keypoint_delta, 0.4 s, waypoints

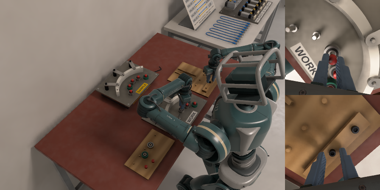R 404 1200 1222, 0 100 0, 94 0 34, 27. L 193 1178 993, 0 100 0, -26 0 96, 15. Base. Camera 1239, -2 74 68, 100 3 0

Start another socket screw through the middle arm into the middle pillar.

R500510499525500509474500491 L500513499503501485495501514 B500500500
